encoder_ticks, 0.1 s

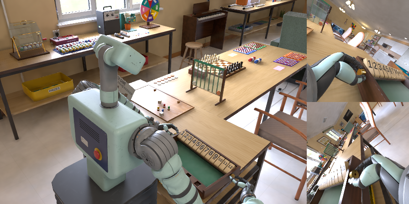R joints 13 28 9 60 132 -77 27, 478 -313 44, 10 99 -1, 93 -10 -34, 15, tips 14 20 104, 13 57 106, 5 38 59. L joints 57 42 -100 62 41 50 89, 521 108 45, -10 -97 -22, -99 10 -1, 15, tips 13 -25 104, 21 -52 105, 5 -52 105. Torso joints 303. Base. Camera -421 -702 973, 59 63 -50, 73 -68 1
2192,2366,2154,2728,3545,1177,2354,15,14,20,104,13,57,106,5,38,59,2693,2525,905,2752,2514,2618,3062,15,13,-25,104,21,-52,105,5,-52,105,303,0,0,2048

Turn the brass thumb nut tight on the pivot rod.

2193,2366,2153,2728,3545,1176,2355,16,5,20,104,21,57,106,5,38,58,2694,2524,905,2751,2514,2619,3063,0,13,-37,100,19,-47,104,5,-45,103,303,0,0,2048
